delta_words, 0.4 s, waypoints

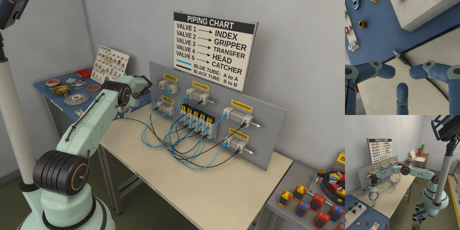R -302 741 1172, -56 82 13, 80 58 -19, 24, tips 0 -20 133, 17 10 132, -17 10 133. Base. Camera 799, 0 55 84, 100 0 0

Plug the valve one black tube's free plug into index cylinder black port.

R left 33 down 47 away 4 tipaway 1 cw 1 open 1t500500501i500500500m500500500 B500500500
